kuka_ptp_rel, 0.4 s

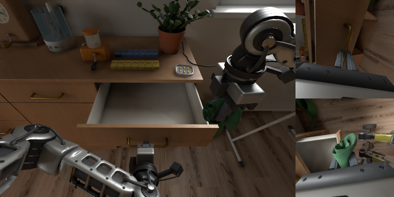R joints 76 52 -68 123 -91 104 -25, 359 -191 882, -1 0 -100, -100 -9 1, 22. L joints 51 13 -112 117 -12 -106 18, 344 6 709, 84 -1 -54, -54 0 -84, 10. Torso joints 306. Base. Head 0 46. Camera 121 0 1180, 70 0 -72, 0 -100 0

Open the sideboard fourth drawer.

R: GRIP(21.2)
L: PTP_REL {A1 -0.50, A2 0.24, A3 1.49, A4 1.94, A5 3.11, A6 -0.60, A7 -1.46}
L: GRIP(4.9)
